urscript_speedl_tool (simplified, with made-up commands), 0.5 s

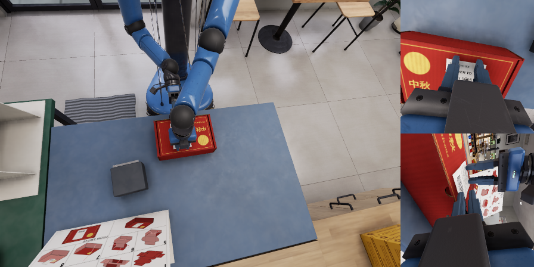R -15 736 320, 18 18 -97, 3 -98 -17, 9. L 11 744 194, 3 99 -15, -98 0 -18, 30. Base. Camera 843, 11 94 32, 99 -11 0

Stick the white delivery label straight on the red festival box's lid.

right: speedl(in_tool([-0.078, -0.002, -0.039, 0.00, 0.00, 0.00]), a=5)
right: rq_move(230)
left: speedl(in_tool([-0.073, 0.000, -0.009, 0.00, 0.00, 0.00]), a=5)
left: rq_move(173)
set_base([0.000, 0.000, 0.000])
